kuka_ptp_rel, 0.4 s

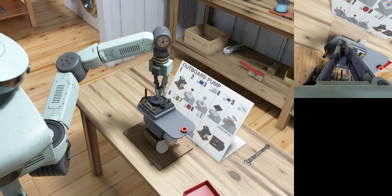R joints -55 107 77 84 74 105 -55, 758 96 262, 0 0 -100, 37 -93 0, 12. Torso joints 618. Base. Camera 112 -639 1008, 48 61 -63, 79 -61 0

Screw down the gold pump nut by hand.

PTP_REL {A1 -0.05, A2 0.40, A3 0.41, A4 -0.10, A5 -0.45, A6 -0.25, A7 -4.50}
GRIP(27.1)
